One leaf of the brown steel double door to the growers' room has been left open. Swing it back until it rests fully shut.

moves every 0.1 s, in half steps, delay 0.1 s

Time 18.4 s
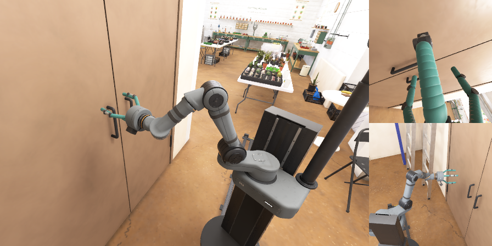C531 R426599439423506563474406478127e530558398

hold
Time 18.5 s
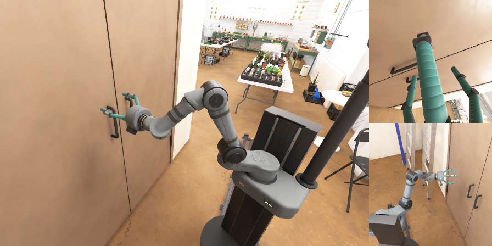C531 R426599439423506563474406478127e530558398

done
